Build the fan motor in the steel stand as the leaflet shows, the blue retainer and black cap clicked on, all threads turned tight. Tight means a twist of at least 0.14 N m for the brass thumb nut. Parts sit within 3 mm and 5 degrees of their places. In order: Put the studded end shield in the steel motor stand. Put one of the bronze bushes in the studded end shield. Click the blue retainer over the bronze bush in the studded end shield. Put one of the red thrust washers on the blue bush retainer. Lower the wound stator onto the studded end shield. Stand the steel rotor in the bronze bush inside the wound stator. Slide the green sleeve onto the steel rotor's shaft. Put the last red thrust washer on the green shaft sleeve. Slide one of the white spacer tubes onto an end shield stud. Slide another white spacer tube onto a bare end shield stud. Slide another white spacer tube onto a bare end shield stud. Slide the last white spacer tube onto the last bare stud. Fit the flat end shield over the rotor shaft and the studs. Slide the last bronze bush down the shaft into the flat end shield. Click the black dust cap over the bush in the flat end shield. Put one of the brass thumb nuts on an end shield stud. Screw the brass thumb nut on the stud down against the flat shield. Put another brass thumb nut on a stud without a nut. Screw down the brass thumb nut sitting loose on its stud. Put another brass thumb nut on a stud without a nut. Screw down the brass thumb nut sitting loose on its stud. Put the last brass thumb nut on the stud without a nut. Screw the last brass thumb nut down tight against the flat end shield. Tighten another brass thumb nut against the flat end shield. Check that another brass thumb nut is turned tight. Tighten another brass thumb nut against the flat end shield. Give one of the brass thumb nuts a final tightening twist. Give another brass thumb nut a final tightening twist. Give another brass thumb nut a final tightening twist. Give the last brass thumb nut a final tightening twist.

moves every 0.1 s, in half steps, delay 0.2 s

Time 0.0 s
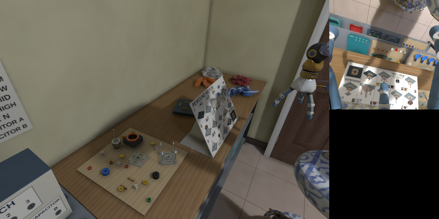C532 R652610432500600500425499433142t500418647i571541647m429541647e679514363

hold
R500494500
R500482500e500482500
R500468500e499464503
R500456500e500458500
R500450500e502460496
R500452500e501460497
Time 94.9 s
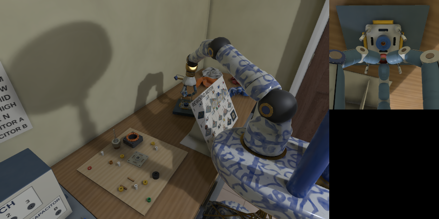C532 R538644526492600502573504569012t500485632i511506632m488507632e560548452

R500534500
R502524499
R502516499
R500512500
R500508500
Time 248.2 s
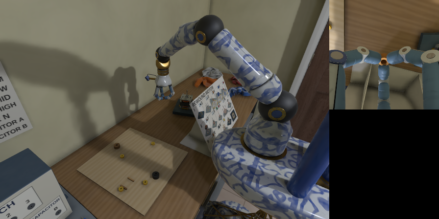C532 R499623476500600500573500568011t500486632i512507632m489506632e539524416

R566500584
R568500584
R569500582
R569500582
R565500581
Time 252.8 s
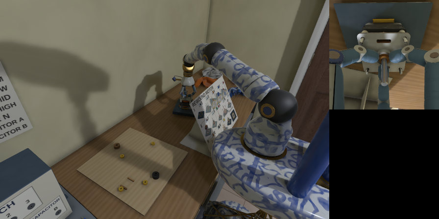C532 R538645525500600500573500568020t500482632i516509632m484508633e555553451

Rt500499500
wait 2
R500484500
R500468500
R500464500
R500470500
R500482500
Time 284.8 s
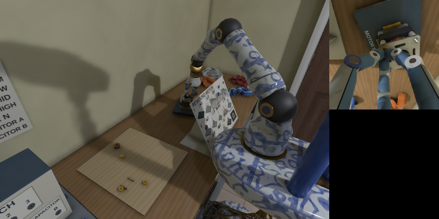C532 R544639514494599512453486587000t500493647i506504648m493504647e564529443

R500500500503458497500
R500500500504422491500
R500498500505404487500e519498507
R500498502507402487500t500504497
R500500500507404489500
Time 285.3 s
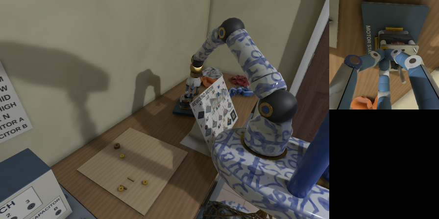C532 R544639514494599512421488560000t500493647i506504648m493504647e567529444

R500500500505404489500m506497497
R500500500505402487500
R500500500507402487500
R500500500507402487500
R500500500505404487500t500504498
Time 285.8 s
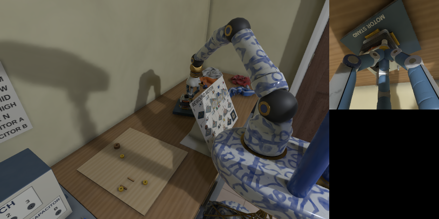C532 R544639515494599512402496480000t500493647i506504647m493504647e574529446

R500500500505404489500
R500500498507404489500i494497497
R500500498507404487500
R500500500505410489500
R500510502503444495500
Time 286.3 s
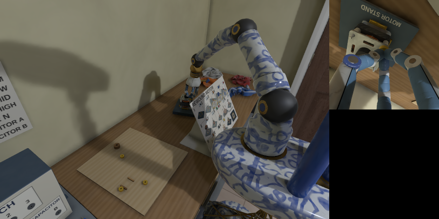C532 R544639515493599512459508409000t500493647i506504647m493504647e581530449

R500518500500490500500
R499516498497546505500
R498516500493592511500t500504498
R500514502492612515500i495499498m505498498
R500514502492616515500
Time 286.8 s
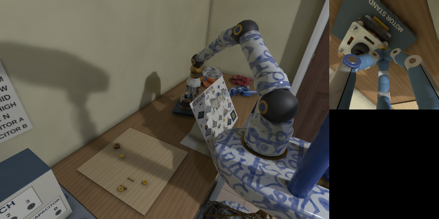C532 R544640514493599512478510403000t500492647i505503646m493503647e584531450

R500514500493614513500t500504498i496499498
R500514500493614513500t500506497i493497497m508496496
R500514500492616515500t500507497i493496496
R500514500492616515500i492496496
R500514500490614514500i492495496
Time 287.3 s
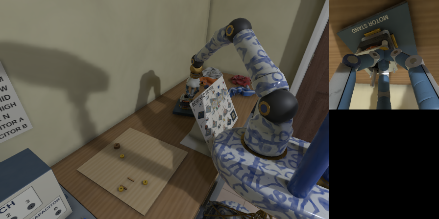C532 R544640515494599513403497474000t500493646i505504646m493503647e575529447

R498514500490614514500m509495495e461508491
R498514500492614515500i492495496e460508488
R498514500492614515500t500506498i492494496
R500514500492616515500i491494496
R500514500492616515500t500506498
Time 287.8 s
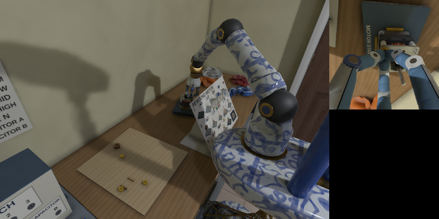C532 R544640515494599512434487574000t500494646i505504646m493504647e566530444

R500514500492616515500
R500514500492614515500i491493495
R500516500492616515500
R500516498493614513500
R499514498492616515500
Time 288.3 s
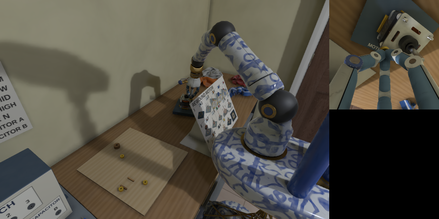C532 R544640515493599512526490596000t500495646i506505648m494505647e557531441

R498514500492614515500
R500514498492616515500
R500514498493616513500
R499514498491614512500
R499514498490614514500
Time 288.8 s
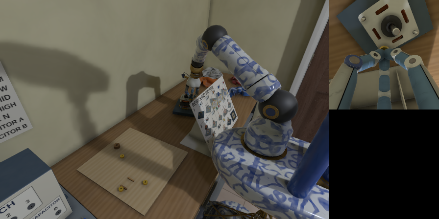C532 R544640515493599513597504522000t500494647i506504648m494504646e550534438

R499514498492614515500
R499514498493608513500m508496496
R498514500496568509500
R498514500497524503500
hold
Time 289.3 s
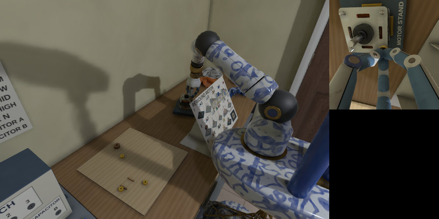C532 R544640515494599512561514422000t500492648i506502647m493502646e543539435

hold
R498504500
R498496500500494500500t500505497i494499497m505499498
R500494500503454495500e504492499
R500496500507412489500
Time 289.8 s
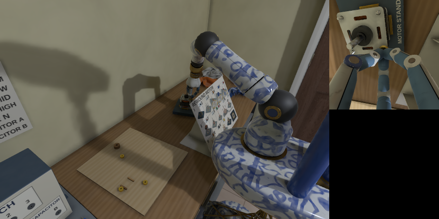C532 R544640515494599512558513420000t500492648i506502647m493503647e542540435

R500498500507394487500m505497497
R500498500505388487500
R500498500508386485500
R500498502507388487500t500504498i494497497
R500500500505388487500
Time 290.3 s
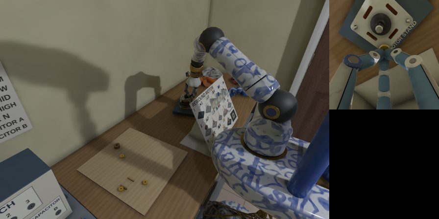C532 R544639514494599512599508486000t500493647i506504647m493504647e547536437

R500500500507390487500
R500500500508388485500
R500498500508388485500
R500498502505388487500
R502500500505388487500
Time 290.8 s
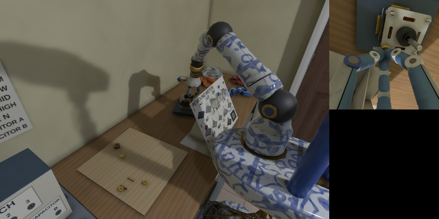C532 R544639515494599512550492586000t500493647i506504647m493504647e555532439

R500500500508388485500
R500500500508388485500e523494508
R500500500505390487500
R500500500505388487500i494498497
R502500500508388485500
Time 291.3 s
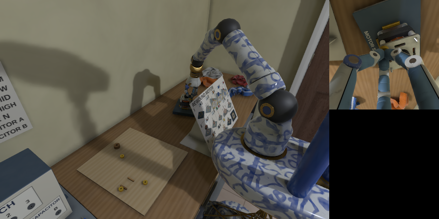C532 R543639515494599512446486583000t500493647i506504647m493504647e563529442

R500500500508388485500t500503498
R498500500506388485500
R500500500506388485500
R500500500507386487500
R500500498507388487500
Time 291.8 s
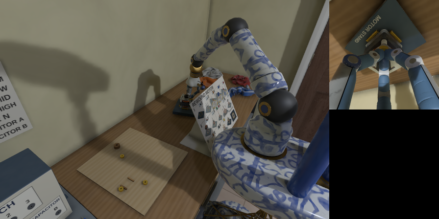C532 R543639515494599512401495490000t500492647i506504647m493504647e571529445

R502500499508390485500t500504498
R500500500508388485500
R500500500505388487500
R500502500505396487500
R500510500504436493500
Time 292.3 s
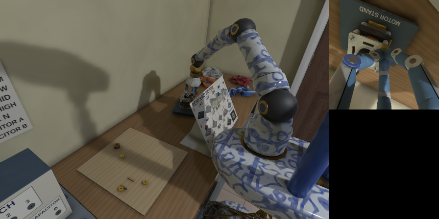C532 R544639514494599512463509407000t500492647i506504647m493504647e580530448

R500518500502488499500i495498497
R500516500499546506500m505497497
R500516500493592511500m505498497
R500514502492610515500
R500514502492614515500m505498498
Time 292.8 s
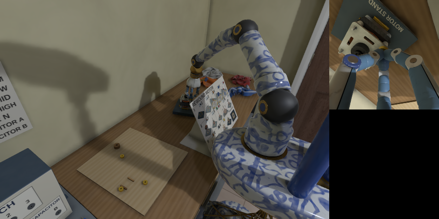C532 R544640514493599512477511403000t500492647i505503646m493503646e583531450

R500514502492616515500t500506497i493496497m508496496
R500514500492616515500
R500514500490616514500i492495497e457504490
R500514500490614514500t500506498
R500514500492616515500i492495496
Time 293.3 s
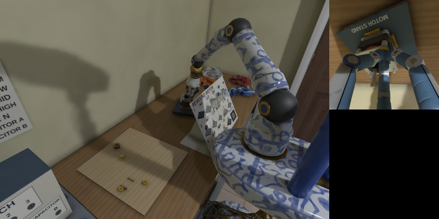C532 R544640515493599513403497474000t500493646i505504646m493504646e575529447

R500514498492616515500t500505498i493496496
R500514500490616514500t500506498i492494496m509495496
R500514500490614514500
R500514500492616515500
R500514500493616513500i491493495
